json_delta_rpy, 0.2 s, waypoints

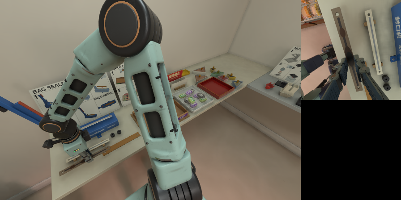R 349 203 94, 1 -1 -100, 100 0 1, 19. Base. Camera -10 90 673, 62 -40 -68, -54 -84 0

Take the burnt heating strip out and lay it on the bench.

{"arm": {"position": {"x": -7.3, "y": 3.4, "z": -44.0}, "rotation": {"roll": 0.7, "pitch": 0.2, "yaw": 0.0}, "grip": 0.00}, "base": {"forward": -0.1, "left": -0.2, "turn_left": 0.0}}
